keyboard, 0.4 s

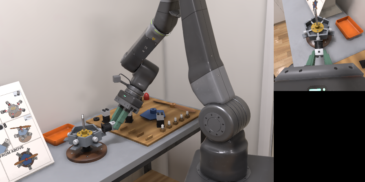R -111 526 1149, -56 77 -31, -48 0 88, 25. Base. Camera 1424, -2 33 94, 100 6 0

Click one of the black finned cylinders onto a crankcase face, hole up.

> a11 f3 s6 x25
